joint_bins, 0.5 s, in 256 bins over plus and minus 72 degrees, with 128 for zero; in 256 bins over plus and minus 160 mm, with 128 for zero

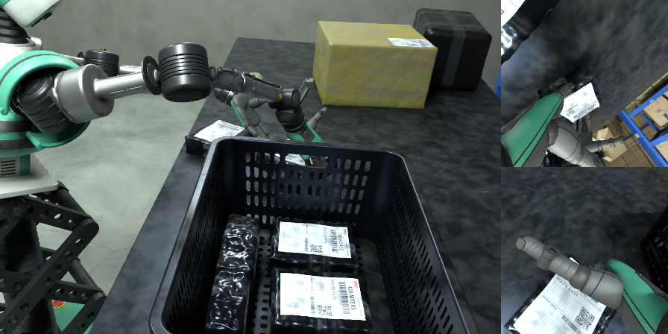R joints -50 135 32 75 105 -40 103, 667 -368 106, 29 51 -81, 37 -84 -40, 72, tips 123 22 43, 20 108 123, 2 109 124, -11 109 121, -28 96 106. L joints 81 -5 -74 46 101 -30 137, 668 -251 181, 36 -91 22, -11 19 98, 96, tips 15 12 123, 26 -145 94, 7 -157 97, -15 -150 91, -35 -118 92. Torso joints 209. Camera -220 -1194 747, 56 66 -50, 78 -62 4

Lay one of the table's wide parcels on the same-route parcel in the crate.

144 122 136 123 140 104 108 151 128 128 128 128 128 128 128 128 128 128 128 128 128 128 128 161 127 104 131 143 124 156 255 128 128 128 128 128 128 128 128 128 128 128 128 128 128 128 129
